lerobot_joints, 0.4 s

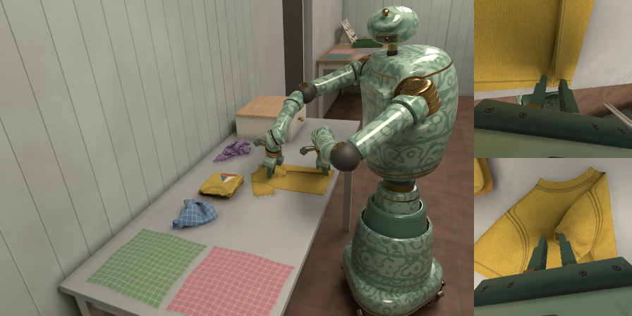R joints 87 -6 -110 53 108 -98 121, 551 -24 808, 10 -30 -95, -46 -86 22, 22. L joints 74 27 -99 116 91 -72 83, 311 -2 813, -17 -36 -92, -41 -82 40, 22. Torso joints 302. Base. Camera 612 1351 1558, 5 -90 -43, -100 -1 -9
{"right_j1.pos": 87.2, "right_j2.pos": -6.2, "right_j3.pos": -110.0, "right_j4.pos": 52.9, "right_j5.pos": 107.7, "right_j6.pos": -97.6, "right_j7.pos": 120.8, "right_grip.pos": 20, "left_j1.pos": 73.8, "left_j2.pos": 27.1, "left_j3.pos": -98.9, "left_j4.pos": 116.4, "left_j5.pos": 90.9, "left_j6.pos": -71.7, "left_j7.pos": 83.0, "left_grip.pos": 20, "t1.pos": 302.3, "forward.pos": 0.0, "left.pos": 0.0, "turn_left.pos": 0.0}

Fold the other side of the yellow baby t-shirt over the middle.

{"right_j1.pos": 91.1, "right_j2.pos": -2.9, "right_j3.pos": -108.8, "right_j4.pos": 62.8, "right_j5.pos": 104.7, "right_j6.pos": -94.6, "right_j7.pos": 125.3, "right_grip.pos": 31, "left_j1.pos": 79.5, "left_j2.pos": 28.5, "left_j3.pos": -100.2, "left_j4.pos": 118.1, "left_j5.pos": 94.8, "left_j6.pos": -77.3, "left_j7.pos": 85.9, "left_grip.pos": 27, "t1.pos": 302.3, "forward.pos": 0.1, "left.pos": 0.0, "turn_left.pos": 0.0}
